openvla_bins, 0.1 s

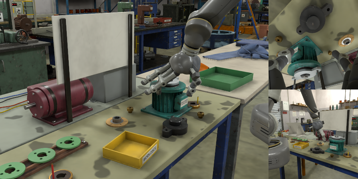R 160 6 1108, -22 79 57, -96 -6 -28, 108, tips 0 -66 176, 30 123 159, 0 65 178, -30 123 158. Camera 495, 1 -95 -31

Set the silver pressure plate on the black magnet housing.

127 114 136 123 127 128 182 128 128 128 128 128 128 128 128 128 128 128 128
